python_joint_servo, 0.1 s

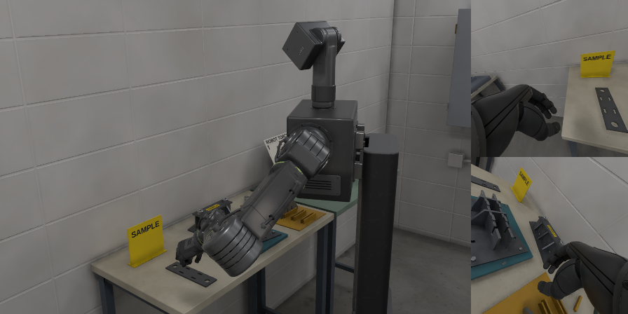R joints -44 42 40 97 81 -47 -40, 296 -543 142, 6 1 -100, 99 9 6, 21, tips 13 23 104, 20 56 105, 6 57 105, -8 34 56, -18 33 50. L joints 39 65 -81 132 8 -53 108, 401 153 190, 7 -44 -89, -98 -19 1, 14, tips 13 -26 104, 20 -52 105, 5 -52 105, -9 -33 56, -18 -33 50. Torso joints 936. Base. Camera -82 1283 870, 28 -92 -29, -96 -28 -3
right.servo_j([-0.765, 0.739, 0.692, 1.687, 1.415, -0.820, -0.698])
right.gripper.move(0.021)
right.move_thumb(0.013, 0.023, 0.104)
right.move_index(0.020, 0.056, 0.105)
right.move_middle(0.006, 0.057, 0.105)
right.move_ring(-0.008, 0.034, 0.056)
right.move_little(-0.018, 0.033, 0.050)
left.servo_j([0.684, 1.141, -1.411, 2.297, 0.138, -0.918, 1.887])
left.gripper.move(0.014)
left.move_thumb(0.013, -0.026, 0.104)
left.move_index(0.020, -0.052, 0.105)
left.move_middle(0.005, -0.052, 0.105)
left.move_ring(-0.009, -0.033, 0.056)
left.move_little(-0.018, -0.033, 0.050)
torso.move(0.936)
base.move(0.000, 0.000, 0.000)

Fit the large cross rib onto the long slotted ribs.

right.servo_j([-0.770, 0.714, 0.738, 1.632, 1.309, -0.768, -0.530])
right.gripper.move(0.022)
right.move_little(-0.017, 0.033, 0.050)
left.move_index(0.020, -0.053, 0.105)
left.move_little(-0.017, -0.033, 0.050)
